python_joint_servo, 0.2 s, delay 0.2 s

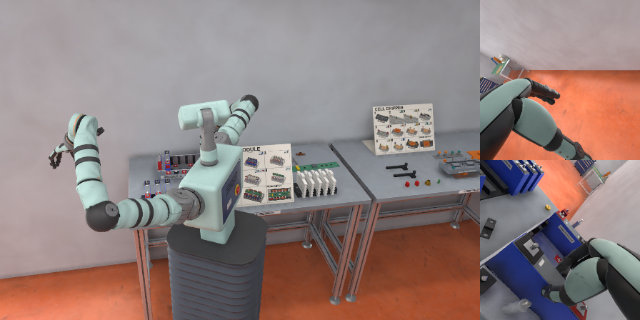R joints 75 121 -118 87 -25 52 69, 267 -619 144, 0 -1 -100, 87 49 0, 12, tips 15 23 105, 14 57 105, 5 38 53. L joints 110 92 -57 107 140 -120 84, 400 298 527, 1 0 -100, -100 0 -1, 81, tips 13 10 103, 18 -89 104, 3 -90 105. Torso joints 316. Base. Camera -461 1245 1287, 23 -82 -52, -95 -30 4
right.servo_j([1.307, 2.104, -2.065, 1.523, -0.442, 0.905, 1.207])
right.gripper.move(0.012)
right.move_thumb(0.015, 0.023, 0.105)
right.move_index(0.014, 0.057, 0.105)
right.move_middle(0.005, 0.038, 0.053)
left.servo_j([1.926, 1.603, -0.987, 1.867, 2.446, -2.086, 1.472])
left.gripper.move(0.081)
left.move_thumb(0.013, 0.010, 0.103)
left.move_index(0.018, -0.089, 0.104)
left.move_middle(0.003, -0.090, 0.105)
torso.move(0.316)
base.move(0.000, 0.000, 0.000)

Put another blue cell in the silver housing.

right.servo_j([1.303, 2.104, -2.084, 1.550, -0.411, 0.868, 1.191])
right.gripper.move(0.000)
right.move_thumb(0.015, 0.043, 0.098)
right.move_index(0.016, 0.037, 0.098)
left.servo_j([1.924, 1.606, -0.986, 1.868, 2.446, -2.084, 1.469])
